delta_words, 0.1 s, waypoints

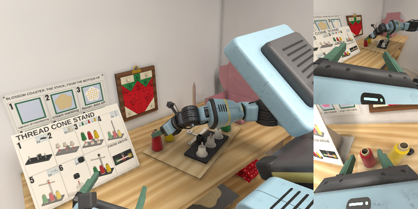R -31 517 864, -67 58 46, 57 0 82, 65. L -119 367 380, 17 7 98, 95 27 -18, 110. Base. Camera 633, -3 40 92, 100 8 0

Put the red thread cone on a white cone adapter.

R left 12 down 16 away 9 ccw 1 L right 0 B500500500
